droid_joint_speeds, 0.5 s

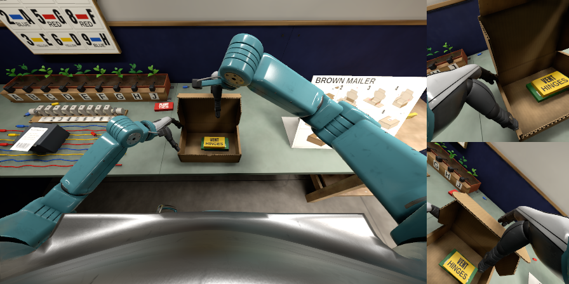R joints 66 16 -61 107 35 -97 66, 478 -8 228, 1 10 -100, 100 10 2, 96, tips 15 -12 123, 21 106 124, 4 106 125. L joints 15 35 -28 120 31 -68 53, 432 143 84, -1 -45 -90, -100 -3 3, 96, tips 16 12 123, 22 -106 124, 4 -107 126. Torso joints 472. Base. Head 0 57. Camera 95 0 566, 54 0 -84, 0 -100 0

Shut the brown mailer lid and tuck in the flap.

[-0.13, 0.01, 0.00, 0.35, 0.05, -0.28, 0.21, 0.00, 0.000, 0.000, 0.000, 0.000, 0.000, 0.000, 0.000, 0.000, 0.000, -0.01, -0.01, -0.01, -0.01, -0.03, 0.00, 0.01, 0.00, -0.002, 0.000, -0.002, -0.002, 0.001, 0.000, 0.000, 0.000, 0.000, 0.000, 0.000, 0.000, 0.000, 0.00, 0.00]
